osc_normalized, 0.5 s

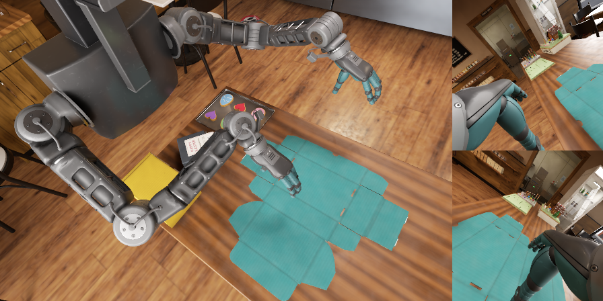R 513 85 133, 8 0 -100, 100 0 8, 96, tips 15 -12 123, 21 106 124, 4 106 125, -13 107 122. L 557 432 203, 17 0 -99, -99 0 -17, 96, tips 15 12 123, 21 -106 124, 4 -106 125, -13 -107 122. Base. Camera 698 -240 839, -45 36 -82, 77 63 -14

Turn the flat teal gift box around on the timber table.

[-0.348, 0.063, -0.487, 0.012, -0.096, 0.010, -1.00, 0.000, 0.000, 0.000, 0.000, 0.000, 0.000, 0.000, 0.000, 0.000, 0.000, 0.000, 0.000, 0.582, -0.284, -0.250, 0.008, -0.213, 0.012, -1.00, 0.000, 0.000, 0.000, 0.000, 0.000, 0.000, 0.000, 0.000, 0.000, 0.000, 0.000, 0.000, 0.000, 0.000, 0.000]
